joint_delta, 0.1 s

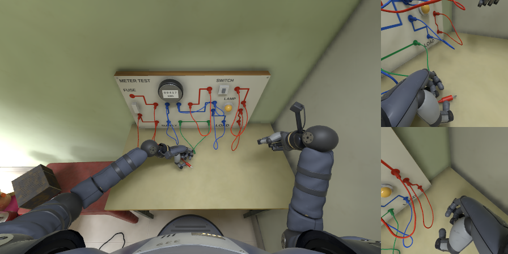R joints 3 14 19 128 27 -105 72, 449 -292 191, 24 66 -71, 50 -71 -50, 17, tips 17 24 107, 17 69 108, 7 43 74, -10 40 66, -22 39 60. L joints 22 30 -50 92 68 -47 1, 426 13 23, -35 -42 -84, -77 64 0, 15, tips 17 -26 107, 17 -69 108, 6 -43 74, -10 -40 66, -21 -39 59. Torso joints 750. Base. Head 0 52. Camera 126 0 695, 62 0 -78, 0 -100 0

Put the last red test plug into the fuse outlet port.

R500500500500500500500501t500500501i500500500m500500499r500501499l500500500 L489495501486492518499494t501496500i501505500m500500500r500499500l500500500 B500500500 E500500
